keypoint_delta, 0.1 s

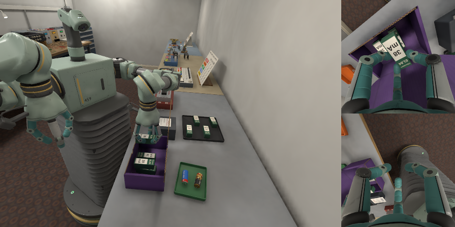R -310 339 364, 0 100 1, -68 0 74, 36, tips 0 -26 146, 22 13 147, -22 13 146. L -58 439 503, 2 100 3, 5 -3 100, 31, tips 0 28 147, 17 -13 145, -17 -13 144. Base. Camera 576, 4 53 85, 100 -7 0

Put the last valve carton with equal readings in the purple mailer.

R500500500503500497497500504t500500500i500500500m500500500 L505544499498500487500499516t500490497i496506498m505506497 B500500500
